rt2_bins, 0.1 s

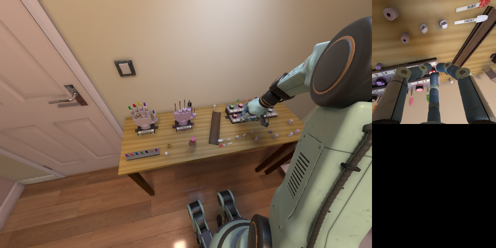R 427 -252 789, 28 10 -96, 65 71 26, 11, tips 0 -14 147, 12 7 147, -12 7 146. Base. Camera 83 187 1301, 61 -19 -77, -30 -95 0

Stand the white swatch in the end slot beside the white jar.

0 126 144 126 120 137 147 235 128 128 128 128 128 128 128 128 128 128 128 128
